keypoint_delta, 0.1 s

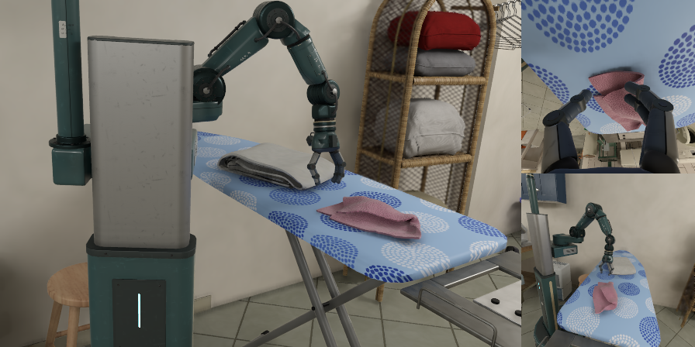R 199 406 1338, 11 97 -20, 89 -1 45, 43, tips 0 -29 122, 10 28 123, -10 28 124. Camera 1385, 2 29 96, 100 -6 0

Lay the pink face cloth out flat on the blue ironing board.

R505501492495504516504498492t500500500i500500500m500500500
